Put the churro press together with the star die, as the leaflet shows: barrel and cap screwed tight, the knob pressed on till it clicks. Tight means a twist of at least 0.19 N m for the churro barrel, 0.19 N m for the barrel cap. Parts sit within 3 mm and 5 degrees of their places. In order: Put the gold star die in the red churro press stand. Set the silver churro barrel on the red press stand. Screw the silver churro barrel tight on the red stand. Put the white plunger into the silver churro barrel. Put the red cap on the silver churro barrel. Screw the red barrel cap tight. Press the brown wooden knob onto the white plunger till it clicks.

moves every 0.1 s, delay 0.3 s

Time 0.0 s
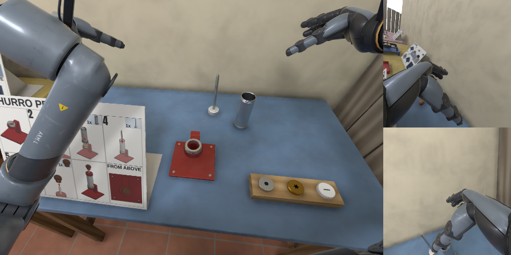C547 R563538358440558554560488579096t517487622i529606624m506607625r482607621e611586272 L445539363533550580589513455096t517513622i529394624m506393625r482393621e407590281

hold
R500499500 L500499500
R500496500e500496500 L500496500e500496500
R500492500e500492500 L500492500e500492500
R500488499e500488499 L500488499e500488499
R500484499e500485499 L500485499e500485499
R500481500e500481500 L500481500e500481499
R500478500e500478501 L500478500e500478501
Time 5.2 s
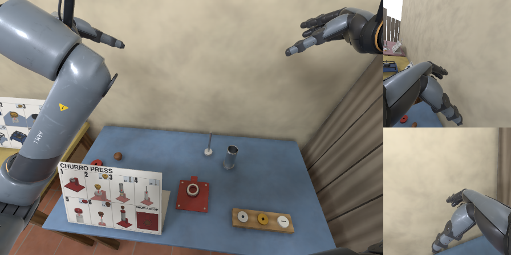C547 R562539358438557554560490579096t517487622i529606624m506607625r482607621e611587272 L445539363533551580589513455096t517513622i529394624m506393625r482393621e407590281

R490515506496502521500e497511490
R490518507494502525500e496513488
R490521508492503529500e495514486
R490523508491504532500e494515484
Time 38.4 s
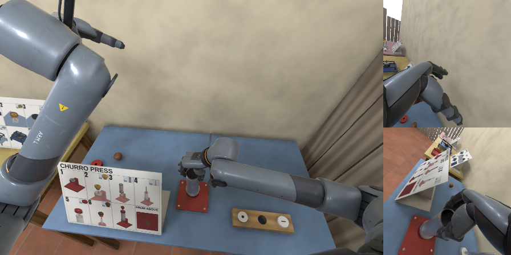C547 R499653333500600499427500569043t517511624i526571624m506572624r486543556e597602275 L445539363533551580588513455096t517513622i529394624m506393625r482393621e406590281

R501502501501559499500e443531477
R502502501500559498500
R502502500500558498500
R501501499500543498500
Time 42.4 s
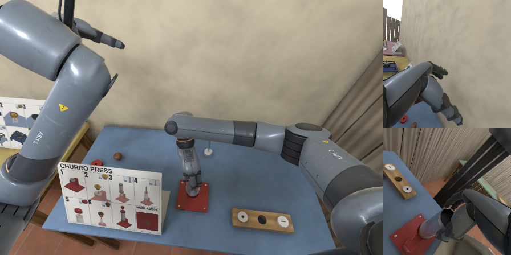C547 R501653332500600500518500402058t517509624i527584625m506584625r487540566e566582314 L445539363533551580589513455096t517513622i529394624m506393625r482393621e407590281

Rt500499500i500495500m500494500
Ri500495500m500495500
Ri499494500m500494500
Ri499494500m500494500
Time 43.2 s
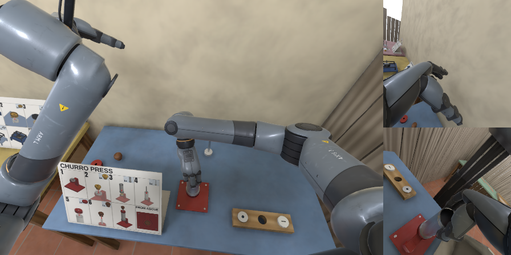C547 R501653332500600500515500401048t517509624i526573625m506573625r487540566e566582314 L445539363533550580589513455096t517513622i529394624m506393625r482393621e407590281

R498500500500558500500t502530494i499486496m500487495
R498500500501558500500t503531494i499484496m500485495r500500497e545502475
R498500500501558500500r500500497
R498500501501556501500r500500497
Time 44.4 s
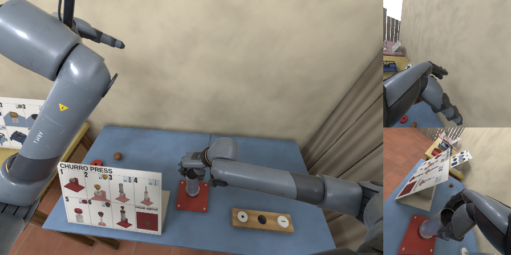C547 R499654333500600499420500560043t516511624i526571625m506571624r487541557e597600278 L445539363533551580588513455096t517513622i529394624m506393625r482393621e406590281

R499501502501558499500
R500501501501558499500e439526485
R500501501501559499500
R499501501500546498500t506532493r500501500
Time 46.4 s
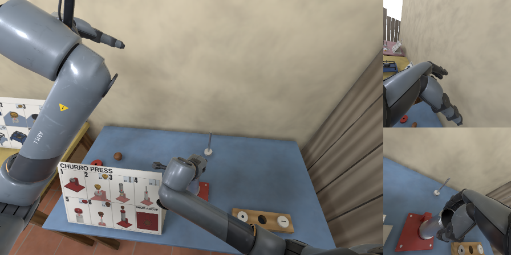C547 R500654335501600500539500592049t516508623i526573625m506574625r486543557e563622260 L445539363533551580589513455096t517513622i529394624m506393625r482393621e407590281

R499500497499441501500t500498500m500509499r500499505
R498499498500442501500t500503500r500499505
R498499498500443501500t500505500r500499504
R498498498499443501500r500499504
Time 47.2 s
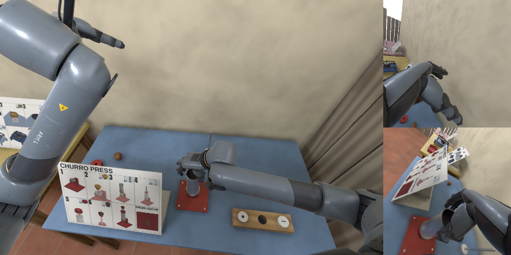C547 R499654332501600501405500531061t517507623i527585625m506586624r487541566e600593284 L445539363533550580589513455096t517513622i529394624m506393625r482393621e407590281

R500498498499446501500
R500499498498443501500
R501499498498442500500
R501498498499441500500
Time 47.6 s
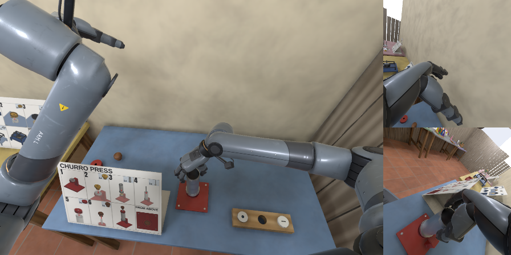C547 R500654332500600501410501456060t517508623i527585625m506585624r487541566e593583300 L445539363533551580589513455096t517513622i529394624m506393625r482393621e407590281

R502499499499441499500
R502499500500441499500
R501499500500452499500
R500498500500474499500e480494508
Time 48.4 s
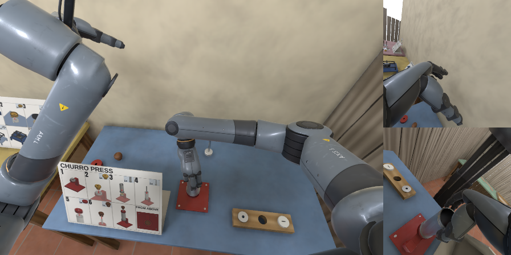C547 R501654332500600500518500402060t517508623i527585625m506585624r487541566e566580314 L445539363533550580589513455096t517513622i529394624m506393625r482393621e407590281

Rt500503500i500498500m500498500
Rt500506500i500495500m500495500
hold
Rt499500500i500495500m500495500
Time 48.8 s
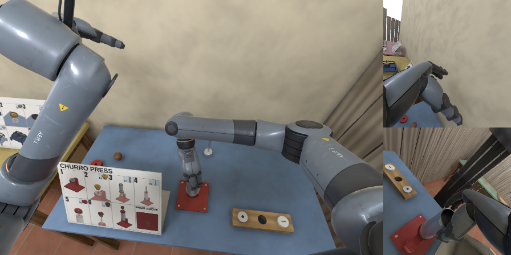C547 R501654332500600500518500402059t517508623i527585625m506584624r487541566e566580314 L445539363533551580589513455096t517513622i529394623m506393625r482393621e407590281

Rt500499500i500495500m500495500
Ri500495500m500495500
Ri500495500m500495500
Ri499495500m500495500
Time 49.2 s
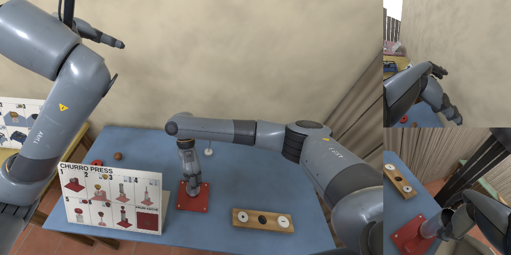C547 R501654332500600500518500402051t517510623i526577625m506577624r487541566e566580314 L445539363533551580589513455096t517513622i529394624m506393625r482393621e407590281

Ri499494500m500495500
Rt500502500i500499500m500501500
Rt500513499i500496499m500497499r500500499
Rt501524497i499491497m500492497r500500497
R499500500500502500500t502531494i499486496m500486495
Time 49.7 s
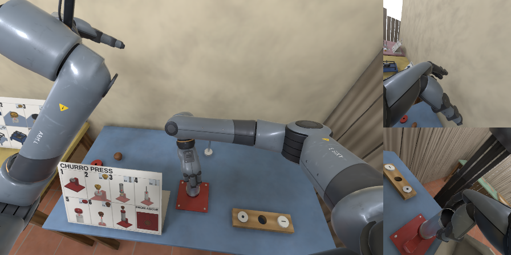C547 R501654332500600500518500402047t517509623i526573625m506573625r487541566e566580314 L445539363533550580589513455096t517513622i529394624m506393625r482393621e407590281

R499500499500521500500r500500497
R498500498500544500500t503530494i499484496m500485495r500500497
R497500498500555500500e540505484
R497500499500558501500m500485496r500500497
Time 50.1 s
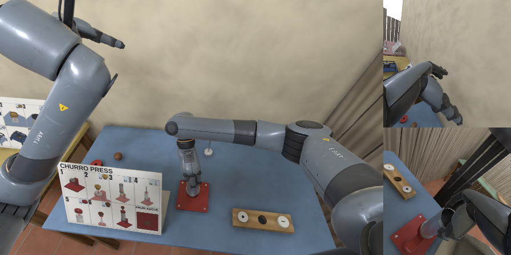C547 R501654332500600500505500400044t517513623i526573624m506573624r487541563e568581313 L445539363533551580589513455096t517513622i529394624m506393625r482393621e407590281

R497500500500558501500
R497501501500557500500t503531494i499485497m500486496r500501497
R498501502500555500500
R498501502501554500500e531508468
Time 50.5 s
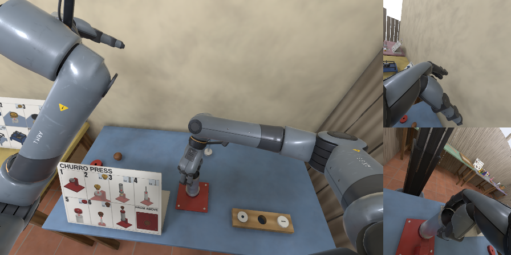C547 R499654331500600500429500430043t517512623i526572624m506572624r487541560e585583305 L445539363533551580588513455096t517513622i529394624m506393625r482393621e406590281

R498501502501552500500r500501498e523520463
R499501502501551501500
R499502502501551500500e502540455
R499502502501553500500
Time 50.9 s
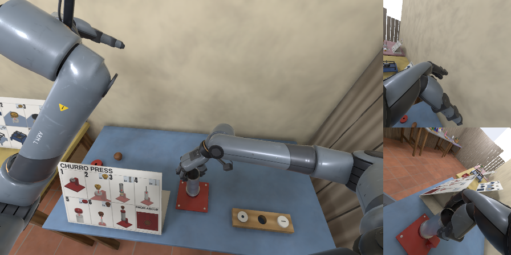C547 R499654333500600500401500511043t517512624i526572625m506572624r487542557e598587291 L445539363533551580588513455096t517513622i529394624m506393625r482393621e406590281

R499502502501556499500
R500502502501557499500
R500502503501558499500
R501502502501559498500e444534475
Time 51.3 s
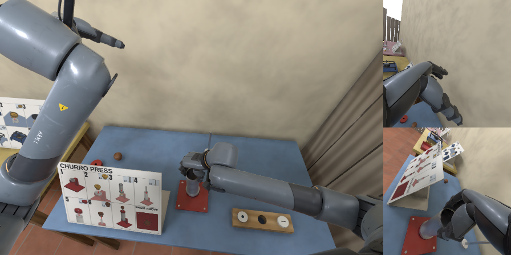C546 R499654333499600499431500572043t516512624i526571625m506572624r486542556e594605272 L445539363533551580588513455096t517513622i529394624m506393625r482393621e406590281

R501502502500559498500
R501502501500558498500e438519492
R501502500500549498500e448510501
R500501500500527498500
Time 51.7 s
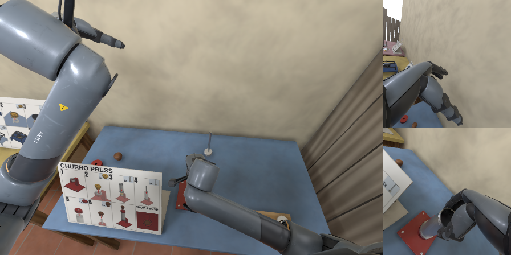C546 R500654335499600500510500600043t516512624i526571625m506572624r486542556e573620260 L445539363533551580589513455096t517513622i529394624m506393625r482393621e407590282

R500501500500509498500
hold
Rt506532493
Rt503519497i499491498m500491497
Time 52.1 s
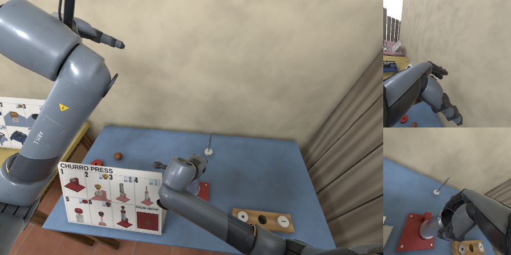C547 R500654334500600500553500585043t515512623i526571625m506572624r486542556e560623260 L445539363533551580589513455096t517513622i529394624m506393625r482393621e407590281

R499501501500499500500t500503500i500498500m500498500
R499501501500498500500t499499500i500501500m500501500
Rt499499500i500502500m500502500
R499501500499490499500t500499500i500502500m500502500
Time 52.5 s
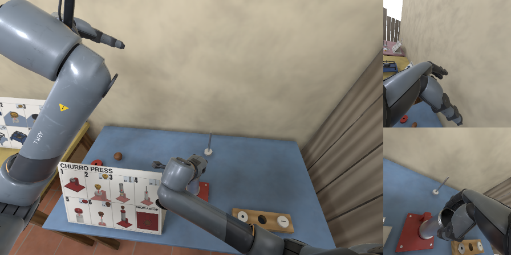C546 R500654335500600500552500585045t516511623i526572625m506572624r486542556e559623260 L445539363533550580589513455096t517513622i529394624m506393625r482393621e407590281

R498501500499470500500t500499500i500503500m500503500e534494504
R498501499500453500500t500495500i501510500m500510500r500499503
R500500499500445500500t501495500i501511500m500511500r500498506
R500500498499442501500t501498500m500508500r500498508e559472518
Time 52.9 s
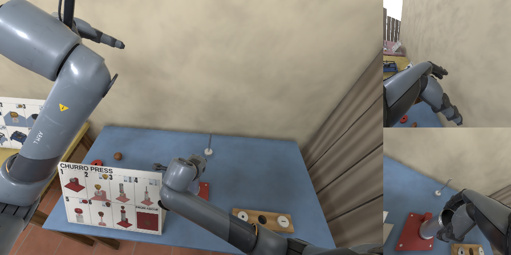C547 R500654335500600500533500594050t515508623i526574625m506575625r486542556e566622261 L445539363533550580589513455096t517513622i529394624m506393625r482393621e407590281

R499499498499441501500t501502500m500503500
R498499498499442501500t501504500r500500504
R498499499499443501500
R499498499499445502500r500500502
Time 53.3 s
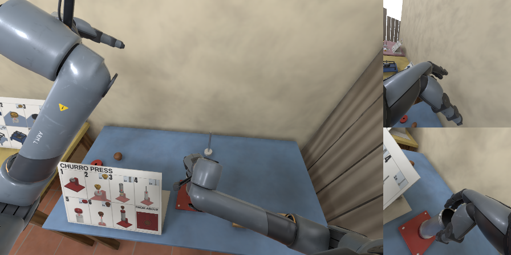C546 R499655334501600500452501588063t516505623i527585625m506585625r487540564e589611269 L445539363533550580588513455096t517513622i529394624m506393625r482393621e406590281

R501498499499447502500t500501500
R501498499499449501500
R501499499499450500500
R501499499499450500500
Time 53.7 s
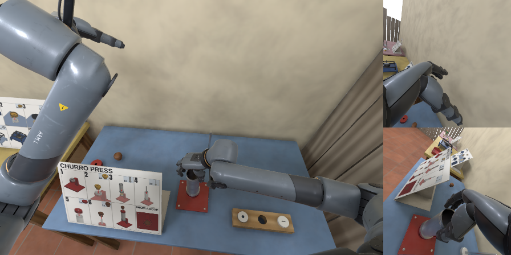C547 R499655332501600500403500525061t517508623i527585625m506585625r487540567e600590287 L445539363533550580589513455096t517513622i529394624m506393625r482393621e407590281

R501498498499447501500
R500498497498444501500
R501498498498442500500
R502499499499441499500
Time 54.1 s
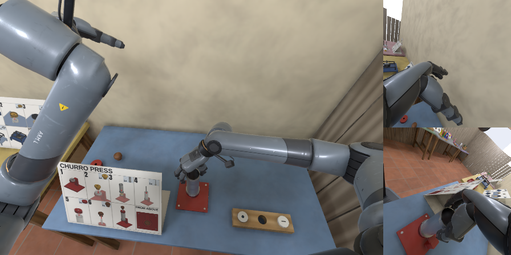C547 R500655332500600501412501452060t517508623i527585625m506585625r487540567e592581301 L445539363533551580589513455096t517513622i529394624m506393625r482393621e407590281

R502499500499441499500
R501499500500441499500
R501499500500456499500
R501499500499480499500
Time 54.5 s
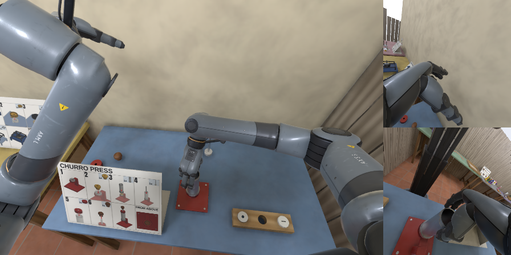C547 R501654331499600500489500401060t517508623i527585625m506585625r487540567e574581311 L445539363533551580589513455096t517513622i529394624m506393625r482393621e407590281

R501499500500495499500
hold
Rt500501500m500499500
Rt500505500i500496500m500495500
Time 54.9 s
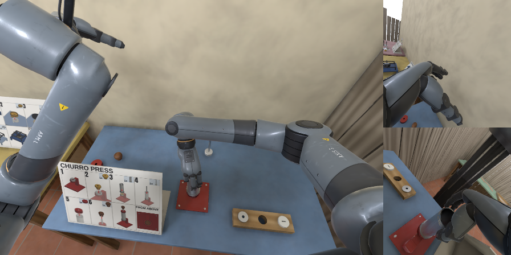C547 R501654332500600500518500402060t517508623i527585625m506585625r487540567e566580314 L445539363533550580589513455096t517513622i529394623m506393625r482393621e407590281

hold
Rt500501500i500495500m500495500
Rt500499500i500495500m500495500
Ri500495500m500495500
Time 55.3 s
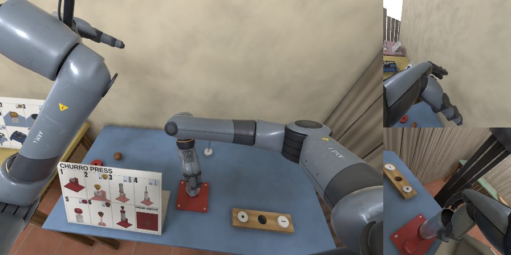C547 R501654332500600500518500402055t517510623i527582625m506582625r487540567e566580314 L445539363533551580589513455096t517513622i529394624m506393625r482393621e407590281

Ri500495500m500495500
Ri500495500m500495500
Ri499494500m500495500
Ri499494500m500494500
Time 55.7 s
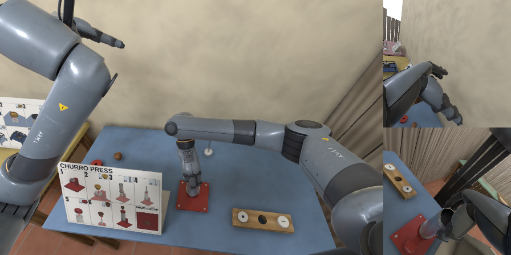C547 R501654332500600500518500402050t517509623i526576625m506576625r487540567e565580314 L445539363533551580589513455096t517513622i529394624m506393625r482393621e407590281

Rt500508500i500497499m500497499
Rt501520498i499493498m500493497r500500497
Rt502531495i499488497m500489495
R499500500500515500500t502531494i499487497m500487495r500500497
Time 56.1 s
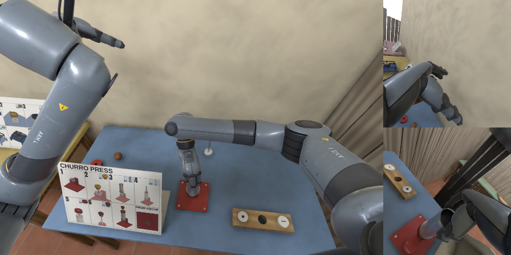C546 R501654332500600500518500402046t517509624i526572625m506572625r487540567e565580315 L445539363533550580589513455096t517513622i529394624m506393625r482393621e407590281

R498500499500538500500t503531494i499484496m500485495r500500497e525502492
R498500499500553501500r500500497
R498500499500557501500r500500497
R497500500500558500500r500500497e545502478
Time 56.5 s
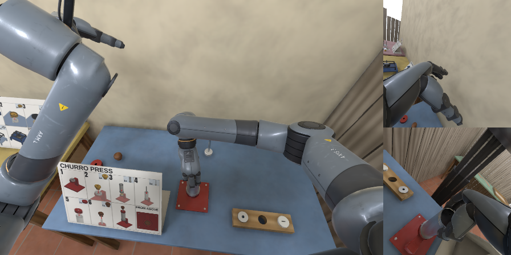C547 R501655331500600500492500400044t516512623i526572625m506572624r487540563e571581313 L445539363533551580589513455096t517513622i529394624m506393625r482393621e407590281

R497501501500558500500
R498501501501556500500r500501498
R498501501501554500500e533508468
R498501502501552501500e525519463
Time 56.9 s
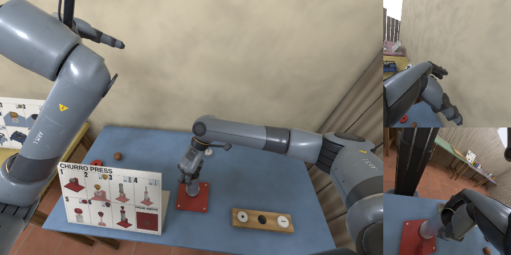C547 R499654332501600500419500441044t516512624i526572624m506572624r487540559e588582304 L445539363533551580588513455096t517513622i529394624m506393625r482393621e406590281

R499501502501551501500t503532494r500501498
R499501502501550500500
R499501502501552500500e493547453
R499502502501554500500
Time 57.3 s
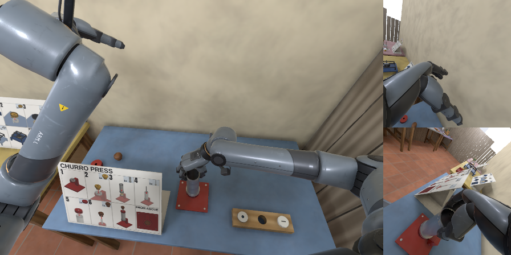C547 R499655333500600500401500516043t516512624i526571624m506571624r487541558e599588289 L445539363533551580588513455096t517513622i529394624m506393625r482393621e407590281

R500502502501557499500
R500502502501558499500
R501502502501559498500e447538471
R501502502501559498500
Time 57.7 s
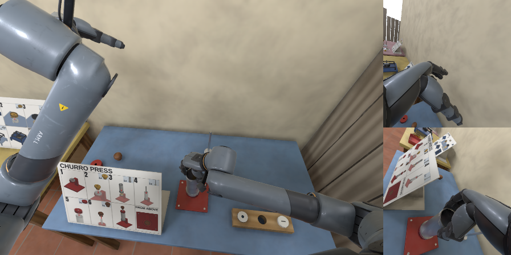C546 R499654334499600499442500581043t516512624i526571624m506571624r487542556e592608270 L445539363533551580588513455096t517513622i529394624m506393625r482393621e406590281

R501502501501559498500
R501501500500554498500e443513498
R500501500500534498500
hold
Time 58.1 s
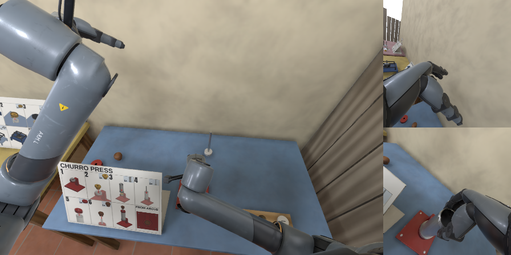C546 R500655335499600500525500597043t515511624i526571624m506571624r487542556e568621260 L445539363533550580589513455096t517513622i529394624m506393625r482393621e407590282

R499501500500502499500t506532494i499486497r500501500
hold
R500500500500500500500
hold
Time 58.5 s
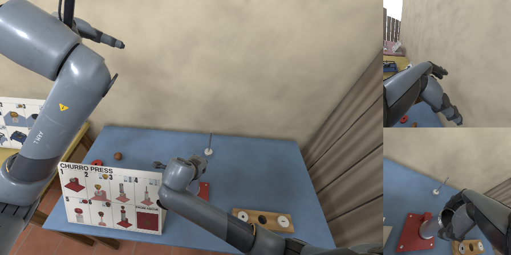C546 R500655335500600500553500585043t515512624i526571624m506571624r486542556e560623261 L445539363533551580589513455096t517513622i529394624m506393625r482393621e407590281

hold
hold
R499501501500499499500t504527495i499487497m500488496
Rt502512499i500495499m500495499
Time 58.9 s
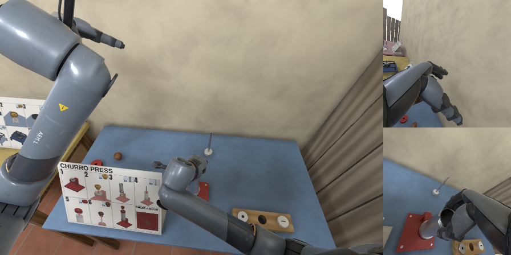C546 R501654335499600500553500585043t516512624i526571625m506571624r486543556e560623260 L445539363533550580589513455096t517513622i529394624m506393625r482393621e407590281

R498501500499498499500t500499500i500501500m500501500
R498501500499494499500i500501500m500501500
R498501501500476500500t500499500i500501500m500502500
R498501500500457500500t500498500i500502500e548489505
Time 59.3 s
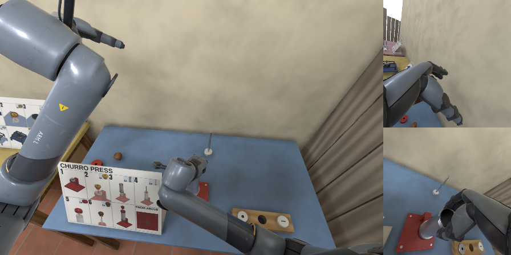C546 R500655335500600500551500586047t516510624i526573625m506573625r486543556e560623261 L445539363533550580589513455096t517513622i529394624m506393625r482393621e407590281

R499500499500446500500t500497500i500505500m500504500
R499500498499442500500t500494500i501511500m500511500r500499505
R499500498499441501500t500497500r500497506e555466524
R499499498499442501500t500501500r500498507
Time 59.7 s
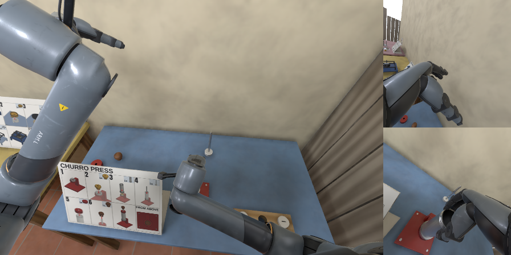C547 R500655334501600500500500600051t517507624i526575625m506575625r486543556e577618263 L445539363533550580589513455096t517513622i529394624m506393625r482393621e407590281

R499499498499443501500t500504500r500499505
R499499498499444501500i500501500r500500504
R500498499500446501500
R501498500499449501500
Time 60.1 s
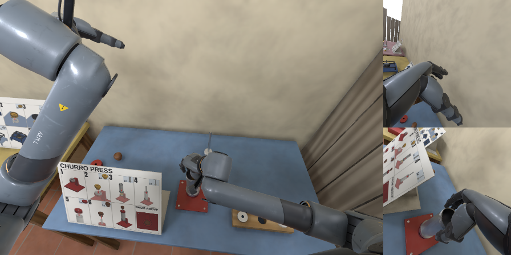C547 R499655333501600500425501566062t517506624i527584625m506585625r487540564e596602275 L445539363533550580589513455096t517513622i529394624m506393625r482393621e407590281

R502499500499450500500
R501499499499450500500
R500499498498448501500e471494528
R501498498498444500500
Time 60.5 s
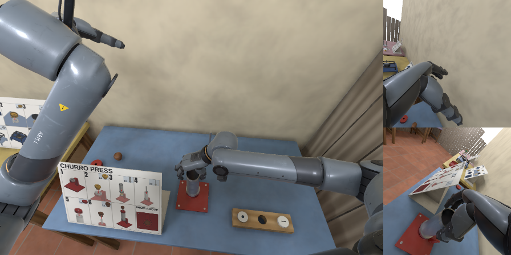C547 R499655332501600501401501486060t517508624i527585625m506585625r487540566e598583295 L445539363533551580589513455096t517513622i529394624m506393625r482393621e407590281

R501498498499442500500
R502499498499441500500
R502499499499441499500
R502499500499441499500
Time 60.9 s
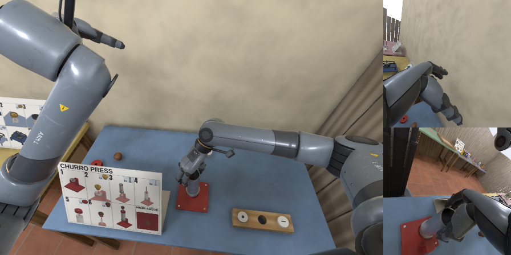C547 R500655331499600501443500418060t517508624i527585625m506585625r487540566e584581306 L445539363533551580589513455096t517513622i529394624m506393625r482393621e407590281

R501499501499450499500e462493515
R501499500499472499500
R501499500500491499500
hold
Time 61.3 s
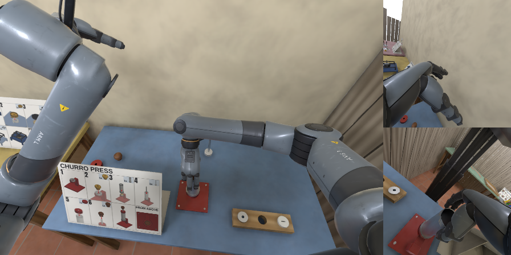C547 R501655331499600500510500401060t517508624i527585625m506585625r487540566e567580314 L445539363533551580589513455096t517513622i529394624m506393625r482393621e407590281

hold
hold
Rt500501500i500499500m500498500
Rt500505500i500495500m500495500
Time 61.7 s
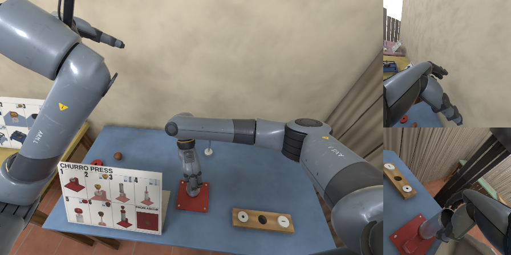C547 R501655332500600500518500402060t517508624i527585625m506585625r487540566e565579315 L445539363533551580589513455096t517513622i529394624m506393625r482393621e407590281

Rm500495500
Rt500499500i500495500m500495500
Rt500499500i500495500m500495500
R500499499i500495500m500495500
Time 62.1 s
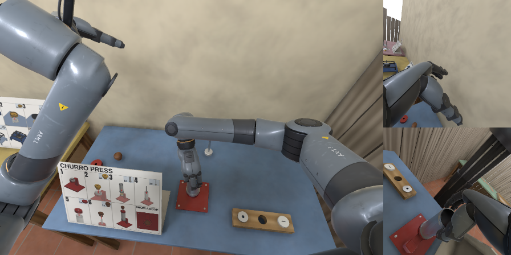C547 R501655332500600500518500402054t517510624i527580625m506580625r487540566e566579315 L445539363533551580589513455096t517513622i529394623m506393625r482393621e407590281

Ri500495500m500495500
Ri500495500m500495500
Ri499495500m500495500
Ri500498500m500499500
